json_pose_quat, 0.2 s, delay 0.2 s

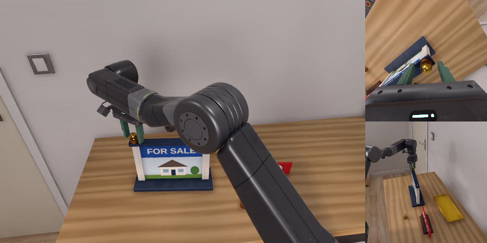R 586 456 224, 0 0 -100, 58 82 0, 55. Camera -43 293 682, 84 -1 -54, -3 -100 -3
{"arm": {"position": [0.586, 0.456, 0.224], "rotation": [0.000, 0.302, 0.953, 0.000], "gripper": 0.055}}

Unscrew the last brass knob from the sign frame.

{"arm": {"position": [0.585, 0.456, 0.216], "rotation": [0.001, 0.331, 0.944, 0.000]}}
